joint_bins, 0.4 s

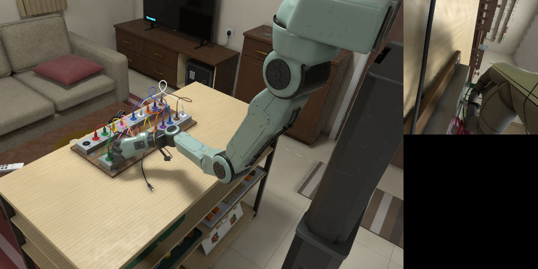R joints 18 14 66 77 -53 -159, 731 -24 67, 90 -3 -43, 8 99 10, 0, tips 20 43 129, 25 67 131, 8 54 76, -13 51 68. Torso joints 736. Base. Camera -118 680 931, 43 -69 -58, -81 -58 9

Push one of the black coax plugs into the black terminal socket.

129 130 120 132 128 121 0 129 131 126 129 125 125 128 128 128 128 128 128 128 128 128 128
